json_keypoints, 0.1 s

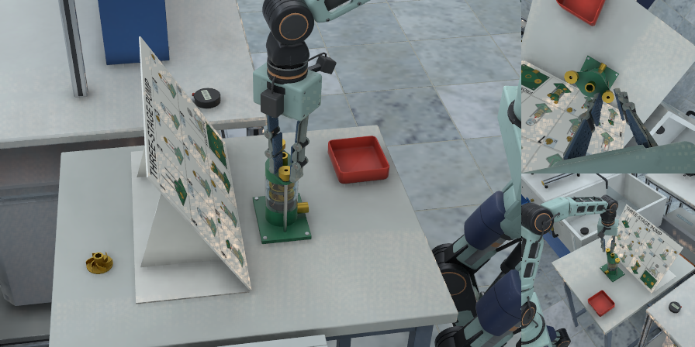R 516 244 160, 0 0 -100, -85 53 0, 30. Base. Camera 462 1404 1059, 7 -78 -62, -100 -8 0
{"arm": {"points": [516.2, 243.8, 279.9, 536.6, 230.4, 159.9, 494.7, 256.9, 160.0]}, "base": [0.0, 0.0, 0.000]}

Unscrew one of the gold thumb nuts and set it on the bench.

{"arm": {"points": [516.2, 244.1, 279.9, 529.8, 234.9, 159.8, 501.4, 252.8, 159.9]}}
